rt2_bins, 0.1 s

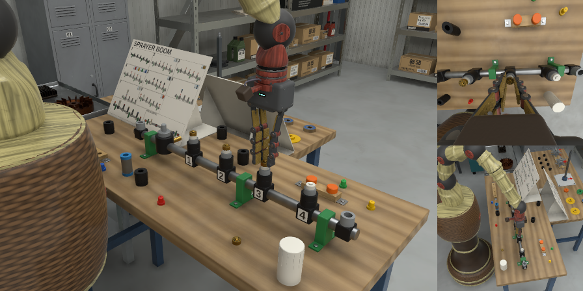R 524 -192 147, -1 0 -100, 21 -98 0, 17. Base. Camera -4 -799 558, 50 75 -43, 83 -55 0

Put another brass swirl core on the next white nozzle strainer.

0 128 128 128 128 128 128 187 128 128 128
